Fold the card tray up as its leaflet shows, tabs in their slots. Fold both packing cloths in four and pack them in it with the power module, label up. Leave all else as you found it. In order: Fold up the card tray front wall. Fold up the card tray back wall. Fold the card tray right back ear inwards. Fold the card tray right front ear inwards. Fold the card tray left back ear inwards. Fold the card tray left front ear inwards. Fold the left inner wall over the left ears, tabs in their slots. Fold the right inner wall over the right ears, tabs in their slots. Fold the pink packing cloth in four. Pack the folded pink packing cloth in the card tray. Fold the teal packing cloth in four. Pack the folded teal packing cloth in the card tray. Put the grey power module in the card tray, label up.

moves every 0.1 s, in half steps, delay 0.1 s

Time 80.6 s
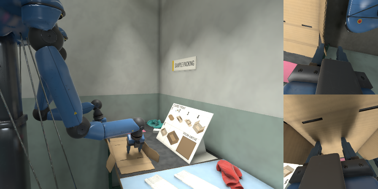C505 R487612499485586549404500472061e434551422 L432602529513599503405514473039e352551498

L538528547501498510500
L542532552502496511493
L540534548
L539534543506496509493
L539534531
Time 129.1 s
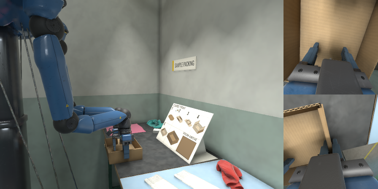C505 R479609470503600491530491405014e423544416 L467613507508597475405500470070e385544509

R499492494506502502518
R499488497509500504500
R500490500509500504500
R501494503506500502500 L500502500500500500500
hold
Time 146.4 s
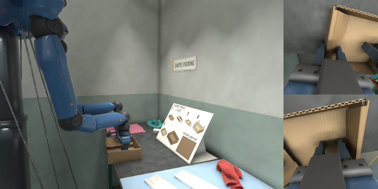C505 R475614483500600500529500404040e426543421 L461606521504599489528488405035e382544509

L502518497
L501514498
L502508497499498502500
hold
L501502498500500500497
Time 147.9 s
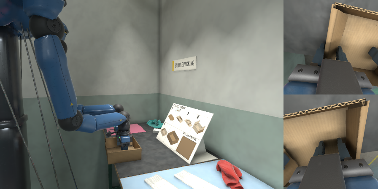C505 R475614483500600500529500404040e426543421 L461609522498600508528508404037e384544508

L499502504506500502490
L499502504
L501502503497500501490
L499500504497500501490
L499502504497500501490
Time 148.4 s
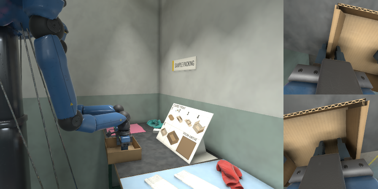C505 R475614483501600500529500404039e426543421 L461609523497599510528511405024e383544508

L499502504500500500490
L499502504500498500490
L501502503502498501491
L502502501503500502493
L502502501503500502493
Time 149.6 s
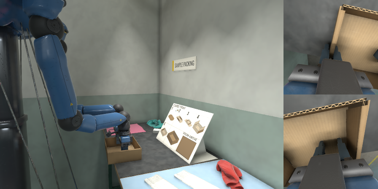C505 R475614483501600500529500404039e426543421 L460609524498600509528510405014e383544508

R499468497501502496500
R499422497501502491510
R504396501502500489500 L499508504506498502500
R504398493502500489510 L498506503502498501500
R513424463504502486500 L499504502500498500500
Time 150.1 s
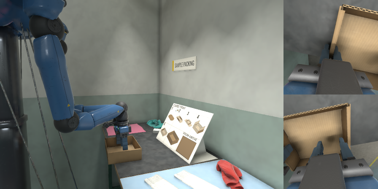C505 R475595482508600502529499404060e423544417 L461609524498600509528509404014e383544508

R520454434505500482500 L499500502500498500500
R514478449503500488500
R505492482
hold
R500502500
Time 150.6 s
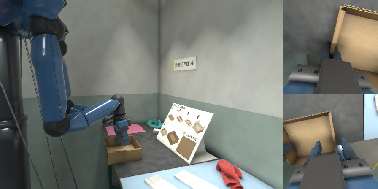C505 R478588472517598505528500404060e417545410 L461609524498600507529508404013e383544508

hold
hold
R508498469500500500506 L514502493
R517496439501500498512 L528502483
R519496428 L536500478
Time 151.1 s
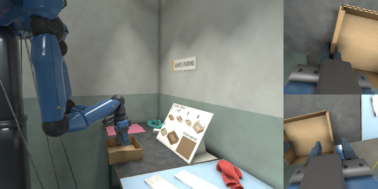C505 R480588466517598505528500404060e415545407 L464609522498600507529507404014e386544508

R519496428499498497517 L535500480
R519496428 L535502480503498502500
R520494430499500497506 L534502482
R519494431 L532502481
R518496430498500499506 L532502481
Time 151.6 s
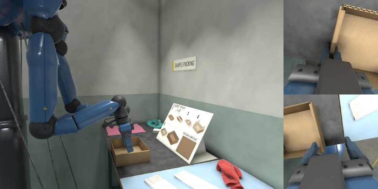C505 R485586446519598505529500404083e407544402 L473609516498600507529507405013e395542508

R518496430 L534500482
R518496430501500498505 L534500482503498502500
R519496431501498498500 L534502482
R519496436 L533502479
R510496459498500499500 L533502479
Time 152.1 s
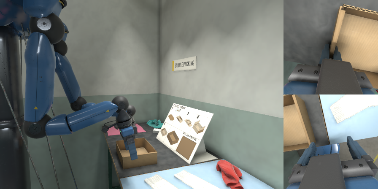C505 R489585429519598506530500405094e403544403 L482609511498600507530507405013e403540507

L531502482
L518500491
hold
hold
L500498500500498500507
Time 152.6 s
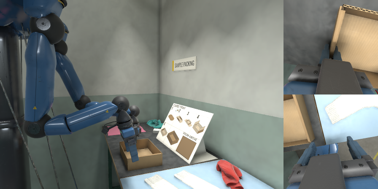C505 R490585426520598506530499405094e402544404 L487609508498600507530507405013e409538506

L501496498497498501510
L501496498496500499508
L501494496496500499519
L501494496494498498500
R500500500 L501490496494498498500
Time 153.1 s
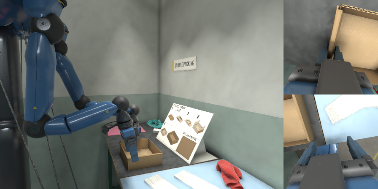C505 R490585426520598506530499405094e402544404 L487608507499600501530501405022e409538507

L498472499
L500454500
L500446500
L499448502
L499468502
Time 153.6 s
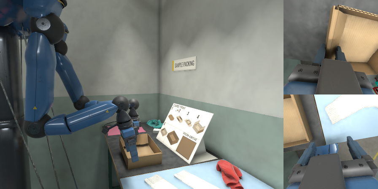C505 R490585426520598506530499405094e402544404 L487598507500600500531500405032e408538507

hold
hold
hold
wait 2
L498498499
hold
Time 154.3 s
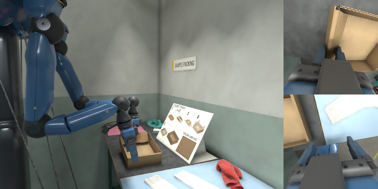C505 R490585426520598506530499405094e402544404 L487595507500600500531500405032e408538507

hold
hold
L499512502
L499524502
L499528502
L500526500
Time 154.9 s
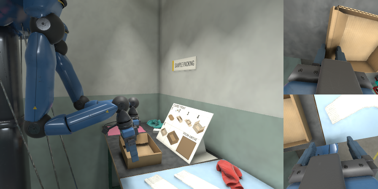C505 R490585426520598506530499405094e402544404 L487598507500600500531500405032e407538507

L500526500
L499526502
L499526502
L500524500
L498516499
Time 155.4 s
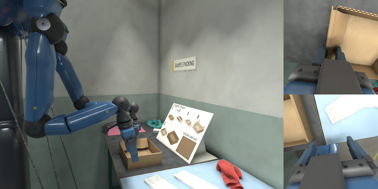C505 R490585426520598506530499405094e402544404 L487605508500600500531500405032e408538507

hold
L497514501
hold
hold
L497506501
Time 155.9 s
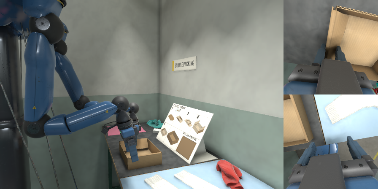C505 R490585426520598506530499405094e402544404 L487605508500600501531501405032e408538507

L498500499497502501500
L501498496492500497500
L502498494486500496500
L501498491484500494500
L502500489486500496503
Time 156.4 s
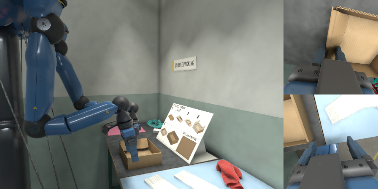C505 R490585426520598506530499405094e402544404 L487605507502600494530493405032e407539508

L502508494492500497500
L502516497497500498504
L499522497
L501520498
hold
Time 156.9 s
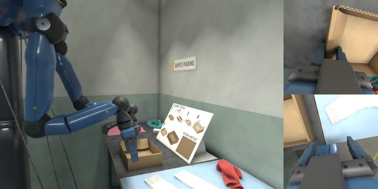C505 R490585426520598506530499405094e402544404 L488609505504599488530488406036e406539508

hold
hold
L499504502514500504500
L498506503525500509500
L499504504528500509497
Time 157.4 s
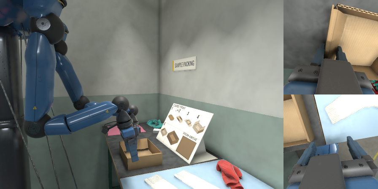C505 R490585426520598506530499405094e402544404 L488609506501600498531498405036e408538507

L497504508526500508490
L497502508516500506500
L497500508
L497500508500500500490
L497500508500500500490
